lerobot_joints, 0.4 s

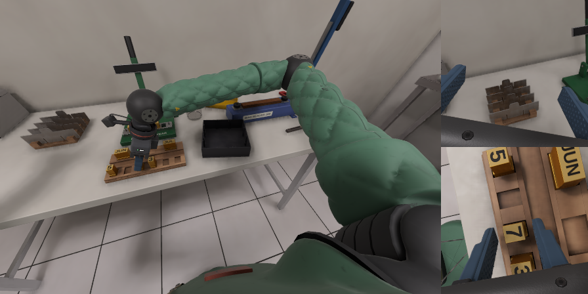R joints 94 27 -91 127 -93 64 14, 527 133 44, 1 41 -91, 100 -4 0, 42. L joints 26 40 34 134 -114 87 -14, 601 511 308, 94 -28 -18, -32 -90 -30, 110. Torso joints 530. Base. Camera 138 -23 427, 67 -23 -70, -32 -95 1
{"right_j1.pos": 94.4, "right_j2.pos": 26.9, "right_j3.pos": -91.4, "right_j4.pos": 127.2, "right_j5.pos": -92.6, "right_j6.pos": 64.1, "right_j7.pos": 13.8, "right_grip.pos": 38, "left_j1.pos": 25.9, "left_j2.pos": 39.8, "left_j3.pos": 33.7, "left_j4.pos": 133.8, "left_j5.pos": -114.3, "left_j6.pos": 87.0, "left_j7.pos": -13.7, "left_grip.pos": 100, "t1.pos": 530.0, "forward.pos": 0.0, "left.pos": 0.0, "turn_left.pos": 0.0}

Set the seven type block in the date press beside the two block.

{"right_j1.pos": 94.1, "right_j2.pos": 26.9, "right_j3.pos": -91.6, "right_j4.pos": 127.2, "right_j5.pos": -93.0, "right_j6.pos": 64.0, "right_j7.pos": 13.8, "right_grip.pos": 2, "left_j1.pos": 25.9, "left_j2.pos": 39.8, "left_j3.pos": 33.7, "left_j4.pos": 133.8, "left_j5.pos": -114.3, "left_j6.pos": 86.9, "left_j7.pos": -13.7, "left_grip.pos": 100, "t1.pos": 530.0, "forward.pos": 0.0, "left.pos": 0.0, "turn_left.pos": 0.0}
